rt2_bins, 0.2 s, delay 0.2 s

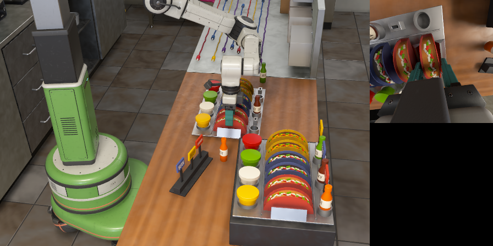R 591 -318 886, -1 0 -100, -22 -98 0, 45. Base. Camera 440 -1820 1917, -1 82 -57, 100 -2 -4

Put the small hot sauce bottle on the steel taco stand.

0 128 128 140 128 128 128 132 128 128 128
